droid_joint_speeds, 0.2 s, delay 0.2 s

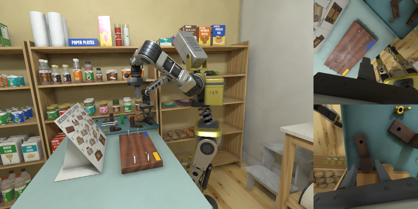R joints 101 29 -121 92 -81 64 -80, 469 -136 61, 0 0 -100, 66 75 0, 46. L joints 142 45 -125 112 -57 84 25, 380 200 287, 0 1 -100, -48 -88 0, 0. Torso joints 458. Base. Camera -69 1107 439, 33 -92 -20, -94 -33 -4

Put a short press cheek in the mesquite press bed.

[-0.11, -0.03, -0.03, -0.07, -0.06, -0.08, 0.00, 0.58, 0.00, 0.00, 0.00, 0.00, 0.00, 0.00, 0.00, 1.00, 0.000, 0.000, 0.000, 0.00]
